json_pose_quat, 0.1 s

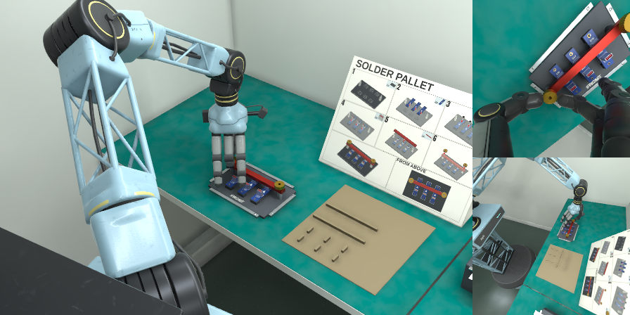R 736 299 51, -7 -4 -100, -87 -48 8, 23, tips 0 -25 157, 30 96 176, 0 20 160, -30 95 176. Camera -319 -404 1022, 67 43 -61, 50 -86 -6
{"arm": {"position": [0.736, 0.299, 0.051], "rotation": [0.036, 0.860, -0.509, -0.021], "gripper": 0.023, "thumb": [0.000, -0.025, 0.157], "index": [0.030, 0.096, 0.176], "middle": [0.000, 0.020, 0.160], "ring": [-0.030, 0.095, 0.176]}}

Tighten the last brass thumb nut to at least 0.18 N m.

{"arm": {"position": [0.737, 0.300, 0.052], "rotation": [0.044, 0.953, -0.298, -0.014], "gripper": 0.024, "thumb": [0.000, -0.026, 0.157], "index": [0.030, 0.101, 0.173], "middle": [0.000, 0.022, 0.160], "ring": [-0.030, 0.100, 0.173]}}
